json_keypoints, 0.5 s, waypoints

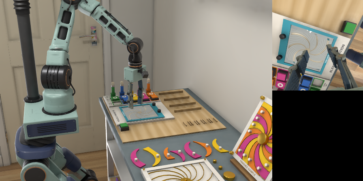R 391 52 98, 1 1 -100, -84 -55 -1, 56. Base. Camera -2 -1375 747, 25 90 -37, 96 -27 0
{"arm": {"points": [390.6, 50.7, 218.3, 423.1, 73.1, 98.9, 359.7, 31.9, 97.8]}, "base": [0.0, 0.0, 0.000]}

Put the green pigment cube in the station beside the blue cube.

{"arm": {"points": [312.6, -35.3, 200.9, 350.0, -33.4, 80.8, 274.5, -37.5, 81.0]}}
